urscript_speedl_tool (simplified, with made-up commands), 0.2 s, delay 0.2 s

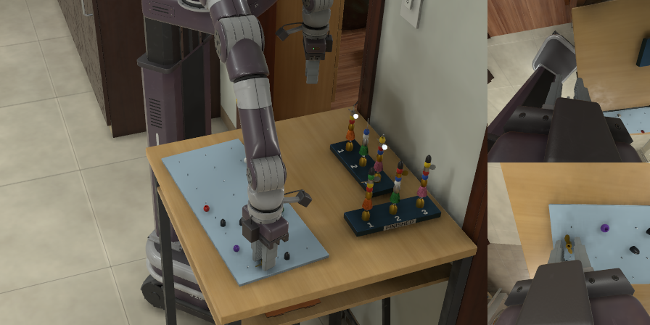R 50 1113 1145, 0 100 0, -59 0 81, 23. L 187 1030 1750, 0 100 1, 2 1 -100, 26. Camera 1937, 0 60 80, 100 -1 0

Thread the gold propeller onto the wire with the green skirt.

right: speedl(in_tool([0.000, 0.000, 0.000, -0.02, -0.01, 0.00]), a=5)
right: rq_move(232)
left: speedl(in_tool([0.000, 0.000, 0.000, 0.00, 0.00, 0.00]), a=5)
left: rq_move(183)
